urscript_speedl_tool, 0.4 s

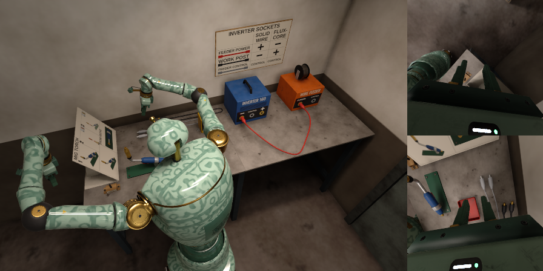R -388 954 1064, -31 95 -10, -26 2 97, 28. L -693 898 561, -12 98 -14, -73 1 68, 37. Base. Camera 2020, -2 74 67, 100 3 0

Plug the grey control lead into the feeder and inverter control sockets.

speedl(in_tool([0.019, 0.137, 0.190, -0.01, 0.17, 0.01]), a=5) # right
rq_move(191) # right
speedl(in_tool([0.000, 0.000, 0.000, 0.00, 0.00, 0.00]), a=5) # left
rq_move(170) # left
set_base([0.000, 0.000, 0.000])
